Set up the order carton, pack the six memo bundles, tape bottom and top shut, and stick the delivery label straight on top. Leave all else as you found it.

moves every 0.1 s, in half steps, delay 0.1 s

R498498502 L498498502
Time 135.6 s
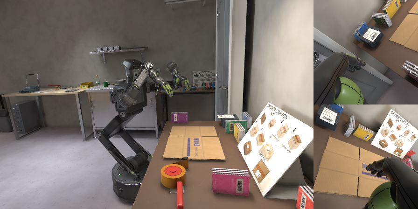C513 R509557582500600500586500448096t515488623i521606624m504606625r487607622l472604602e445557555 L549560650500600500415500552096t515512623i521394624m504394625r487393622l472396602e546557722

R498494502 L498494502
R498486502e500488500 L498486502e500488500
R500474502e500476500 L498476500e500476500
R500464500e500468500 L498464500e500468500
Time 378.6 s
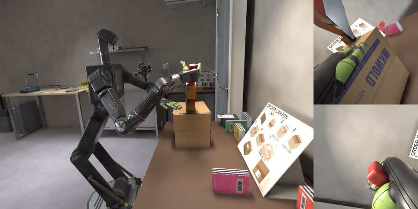C513 R553501496548445569587517453062t515464606i521541565m505540565r491535563l479541566e455577484 L515587547527591468443542570031t555396575i527355595m504345600r482354596l460377585e481556657

R495524475504500501500 Li502501499r500504505l499500500
R497524461504500501500 Li501501500l500501501
R499522447504500501500 Li499503503
R498518441504500501500i498501498m499500498 Li499501503r500505506
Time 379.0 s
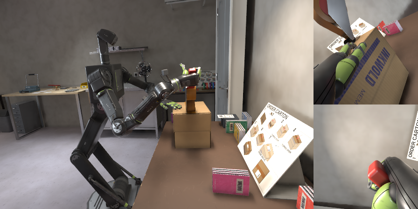C513 R552504491548441565587519454062t515464606i522541565m506540565r491535563l480541567e451578482 L515587547527591468443542570031t555396575i529355593m504344600r482354596l460377585e481556657

R496516441502502500500i498502498m499501497r498502494 Li498501503m500507507r500506506l500501500
R496516445500502500500i497503497m499501496r497502493 Li499502503m500507507r500506506
R495518451500500500500m499502495r497501492 Li499502503m500508508r500506506l500501501
R496520457500500500500i499503496m500503494r497501491 L497512504505500507500i499502503m501509509l500502502
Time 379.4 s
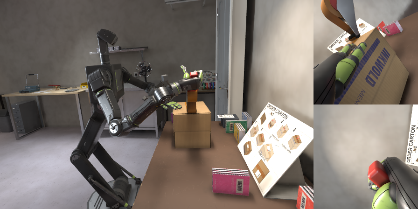C513 R552507476548435559587523456062t515464606i519541565m505539565r490534563l479541567e448577478 L515587547528591468443542570031t555396575i528356595m504345600r482355596l460378585e481556657

R497520463498500500500i501502495r498501491 Li498502504r501506507
R496522467498500502500 Li499501502m501509509r501506507l500501501
R493510465504500499500i503501497m501501499r502505498 L497514506i499503503m501509509l500501501
R494514467508500499500i504502496m501502498r503505499 Li499502502m501509509r501505506
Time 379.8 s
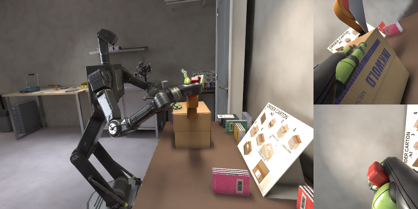C513 R551511467548434558586525456062t515464606i519541565m505539565r489533561l479542566e447578478 L515586547528590467443543570030t555396575i527356596m504347601r482355598l460378586e481556657

R496524471512500498500i504503496m501503498r503506499 Li499503503
R495534475514500498500m501504496r502505497 Lm501510510
R497540477514500500500r501503495 Lr501504504
R497540475514500500500i499502495m500503495r498502493 Li499503503l500500501
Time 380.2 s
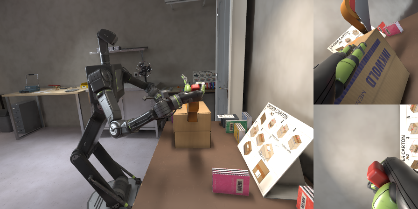C513 R550518460547429552587527458062t515464606i523541565m506540565r493537564l480542566e447580482 L515586547528590467443543570030t555396575i527356596m504347602r482355598l460379586e481556657

R497540475516500500500
R497540477516500500500 Li499503504m501510510r501505505l500499500
R495540477516502500500i498501498m499500498r497502494 Ll500499499
R497538479516500500500i498502497m499500497r497502493
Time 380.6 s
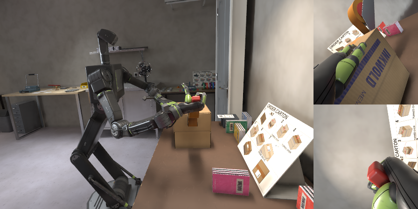C513 R550528454547424545587530461062t515464606i521541565m506540565r491536563l480542566e448582486 L515586547528590467443543570030t555396575i527356596m504347602r482356598l460378586e481556657

R498522488510500499500i498503495m498500496r496501492 Lr501504504
Rm499501495r497501491 Ll500501500
Ri500502494m500503494r498501491
R500494502504500501500i502502494m502503494r500502491 Lm501510510l500499498
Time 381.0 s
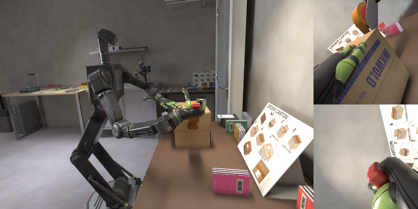C513 R550532451546421541587532462062t515464606i519541565m504539565r489534562l479542566e448583489 L515586547528590467443543570029t555396575i527356597m504347602r483356598l460379587e481556657

R499494504
R500494518 L495518505l500498497
R502494531 L495520505m501509510r500503504l500498496
R503492537 L495522505l500498496
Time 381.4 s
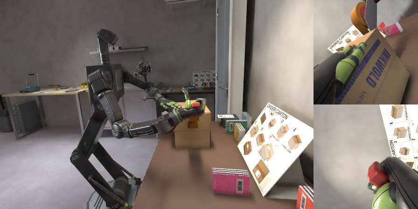C513 R550532453546421541587532463061t515464606i520541565m506539564r490534562l479542566e448583489 L515586547528590467444543570029t555396575i527356597m504347602r483356598l460379587e481556657

R503492539 L497522506i499503503m501509510r500503504l500498496
R501494536 L497524506m501508509l499498496
R502494533 Ll499499496
R502494527i500502498m500502499r500504497 L497522504m501509510
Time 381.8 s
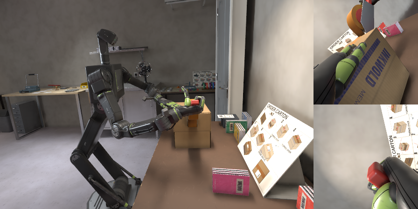C513 R550531460547422542587531462061t515464606i520541565m506539565r490534561l479542566e447585493 L515587547529590466444544570031t555396575i527355595m504345601r482354597l460377585e481557657

Ri500504497r501504498 Li499505505m501510510l500499497
Rm499503498 Li499505506r501505505l500500501
Ri501502495m499504496r501504496 Lm502510510l500499501
Ri501501494m500503495r500503494 L497522506i499505506m502509509l500502503
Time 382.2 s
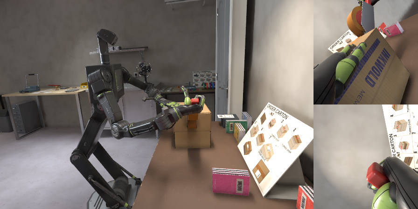C513 R550531462546423544587530461062t515464606i520541567m505540566r491536563l479542566e446585493 L515587547529590466444545570031t555396575i526355595m504345601r482354597l460376582e480558657

R502498512i501501492m501502493r500502492 L497524506i499506507m502511510l500501502
R502496516 L497526506m502511511r501505505
Lm502512511
Ri500502497m500500498r499503495 L495526507i500506507r502505506l501500500
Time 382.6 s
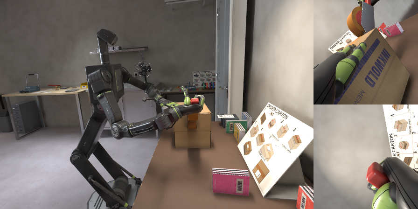C513 R550531463546424545587530461062t515464606i521541566m505540565r491535562l479542566e446585493 L516587547529589466444545570031t555396575i526355595m504346600r482354596l460376584e480558658

Ri500503497m500501498r498503495 Lm502512512
R503498510i500503496m500502497r497502494 Li500508508r502506506l500501500
R503496508m501503495r497502493 Lr501506507l500501501
R503482508i500501494m501503494r498501492 Li499508508l499500500
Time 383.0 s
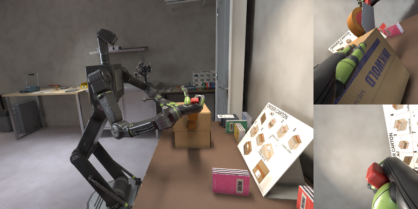C513 R550531463546424545587530461062t515464606i520541567m505540566r490535563l479542566e446586493 L515587547529589466444545570031t555396575i527355595m505346601r483354596l461377585e480558658

R503466508i501501492m501502493r500501491 Lm501513513r501506506
R501458506 Li499508508r501506506
R501458506i501503495m500501497r502504496 Ll500500499
R503458508i501503496m500502497 Ll500500499
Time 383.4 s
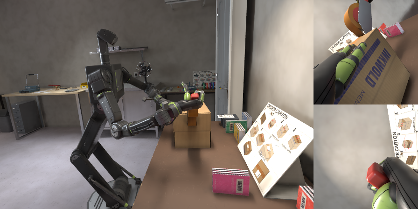C513 R550526463547424545587530461061t515464606i520540566m506539565r490534562l479542565e446584490 L515587547529589466444545570030t555396575i527356596m505346601r483355597l460377585e480558658

R503458508m500503496r502504496 Li499508509r501506507l500500499
R501458506 Li499509509l500500499
R501460506i500502494m500503494r500502493 Lm501513513l500500498
R503474506i500501493m500502493r499501492 Li499508509l500500498
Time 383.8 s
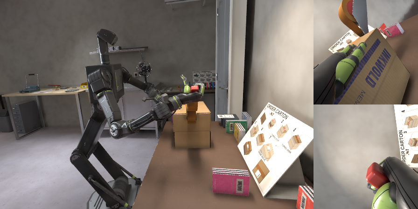C513 R550517464547424545587530461062t515464606i521541567m505540566r492536563l479542566e446582486 L515587547530589465444546569030t555396575i527356596m505347602r483355598l460378586e480558658

R503488506 Li499508509l500499497
Ll500498496
Ll499498495
R503496506 L497528506i499508508l499497494
R503488506 Lr500506506l499497494
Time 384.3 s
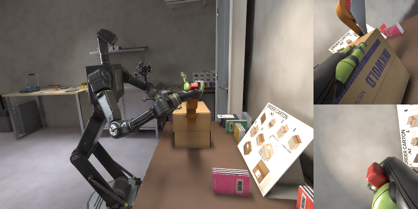C513 R550515464546424546587530461061t515464606i520540566m505540565r491535562l479542566e447581484 L515587547530589465444546569030t555396575i527356597m504347602r483355598l460377586e480558658

R503478505e499496494 Ll499498496
R503470505e500492488 Ll500499498
R503468505514502500500e502490486 Ll500499499
R502464502508502499500e503486480 Lr501505505l500499499
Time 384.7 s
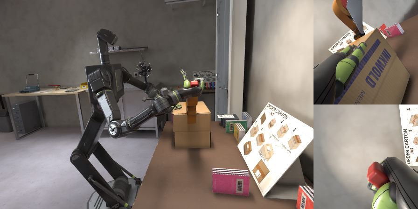C513 R550512464546424545587530461061t515464606i520540565m505539565r491535562l479542566e447580481 L515587547530589465444546569030t555396575i527356597m504347602r482355598l460376584e480558658

R500458498504502501500e504480472
R500454498500500500500e504476468
R498456500498500500500e506476471 Li498509509
R500472502498500502500e505486480
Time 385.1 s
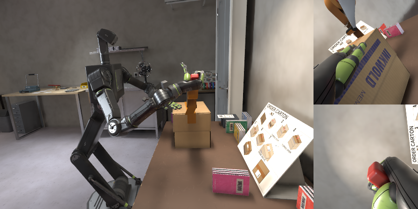C513 R551503464546423544587530461061t515464606i520540565m505539565r491535562l479542566e447576476 L515587547529589465444546570030t555396575i527356596m505346602r483355597l460376584e480558658

Lr500505506
hold
hold
R500496500502500500500 Lm501513512
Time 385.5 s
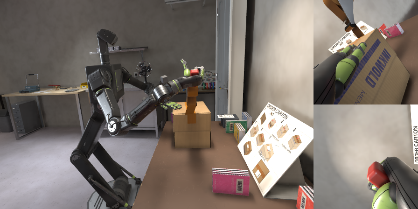C513 R551500464547424546587530461061t515464606i520540565m505539565r491535562l479542566e448574473 L515587547529589465444546569030t555396575i527356597m504347602r482355598l460376583e480558658

Lr500505505
R500488512496500501500
R501472535488500502500
R503458549482500501500
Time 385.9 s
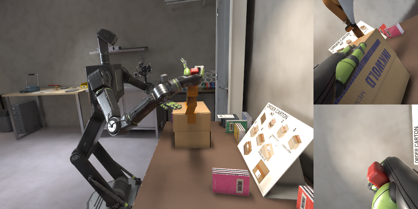C513 R551499466547426548587529460061t515464606i520540565m505539565r491535562l479542566e448573473 L515587547529589465444546569030t555396575i527356597m504347602r482355598l460376583e480558657

R505454553480500501500
R505456553479500503500 Li499509509r501505505
R503456553479500503500
R503456553479500503500
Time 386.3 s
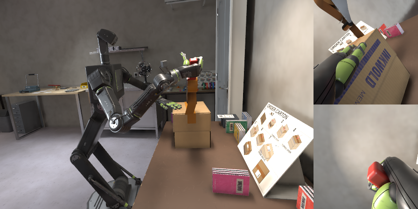C513 R552490478548436560586523455061t515464606i520540565m505539565r491535562l479542566e452569470 L515587547529589465444546569030t555396575i527356597m504347602r482355597l460376583e480558657

R503454553479498503500
R503456553479498503500
R503456553480500501500
R502464543484500502500
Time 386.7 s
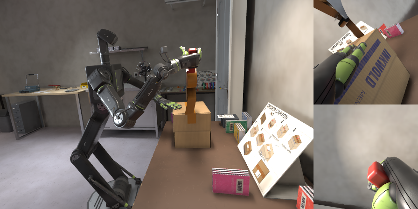C513 R553482490549448570586516452061t515464606i520540565m505539565r491535562l479542566e458563469 L515587547529589465444546569030t555396575i527356597m504347602r482355597l460376583e480558657

hold
R499494506
hold
R500496502500500500500 Lm501512512r501505506
R500496502
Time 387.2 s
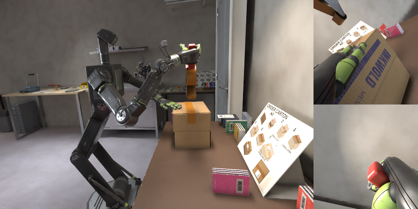C513 R553479494549452573586514451061t515464606i520540565m505539565r491535562l479542566e461560469 L515587547529589465444546570030t555396575i527356597m504347602r482355597l460376583e480558657

hold
Li499510509
hold
R501500504 Lr500505505
Li498511510
Li499509510
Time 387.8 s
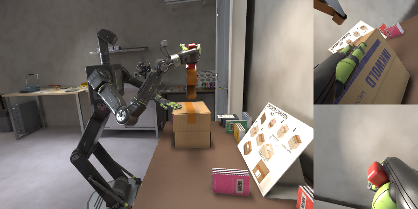C513 R553479494549452573586513451061t515464606i520540565m505539565r491535562l479542566e461560469 L515587547529589465444546569030t555396575i527357596m504346602r482355598l460376583e480558657

hold
hold
R502482545498500502500 L497510508i499510510
R506468588494500501500 L497490508m501513512
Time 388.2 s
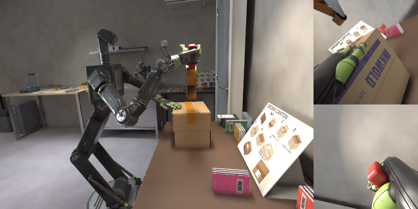C513 R553479494549452573586513451061t515464606i520540565m505539565r491535562l479542566e461560469 L515587547529589465444546569030t555396575i527356597m504346602r482355597l460376583e480558657

R507454608486500500500 L498476516
R505448608477500503500 L500464528i498507507
R502444605473500502500 L503454551i498503503r500497497e508446542
R500448599471500502500 L504446571i500496496m499499500r500496496e495438564
